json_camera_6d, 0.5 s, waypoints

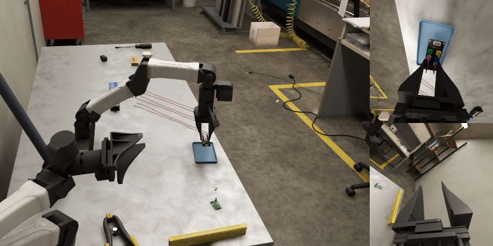R -117 46 975, 99 -13 3, -5 -57 -82, 46. L 77 55 1432, -4 85 53, -100 1 -8, 29. Camera 865, 5 -85 -53
{"right": {"position": [-0.117, 0.046, 0.975], "rotation": [-0.124, -0.813, 0.569, -0.050, -0.568, -0.821], "gripper": 0.046}, "left": {"position": [0.077, 0.055, 1.432], "rotation": [0.071, 0.528, -0.846, -0.997, 0.008, -0.079], "gripper": 0.029}}

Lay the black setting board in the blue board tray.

{"right": {"position": [-0.117, 0.046, 0.975], "rotation": [-0.124, -0.812, 0.570, -0.050, -0.568, -0.821], "gripper": 0.046}, "left": {"position": [0.071, 0.080, 1.451], "rotation": [0.083, 0.538, -0.839, -0.994, -0.012, -0.106], "gripper": 0.019}}
